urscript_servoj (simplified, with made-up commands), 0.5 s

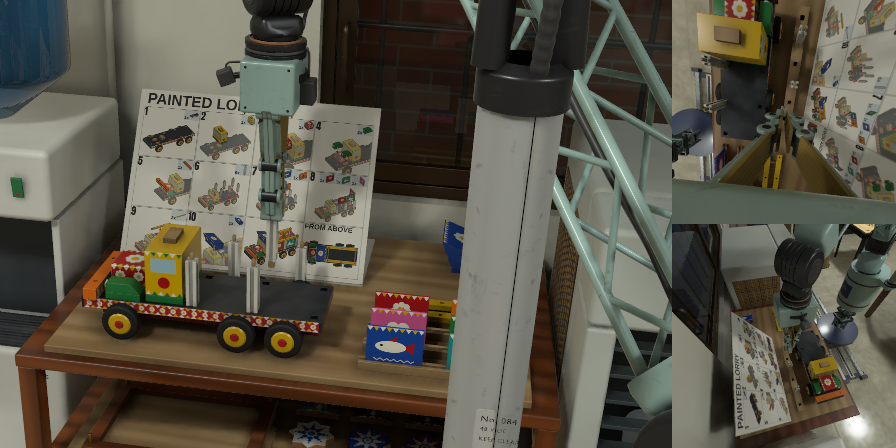R joints -35 45 78 0 57 125, 778 525 173, 1 0 -100, 100 0 1, 4. Torso joints 154. Camera -606 243 756, 91 12 -40, 15 -99 4
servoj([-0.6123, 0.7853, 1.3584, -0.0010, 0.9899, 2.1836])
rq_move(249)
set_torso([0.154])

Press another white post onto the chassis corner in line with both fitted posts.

servoj([-0.6197, 0.6139, 1.6459, 0.0036, 0.8779, 2.1880])
rq_move(255)
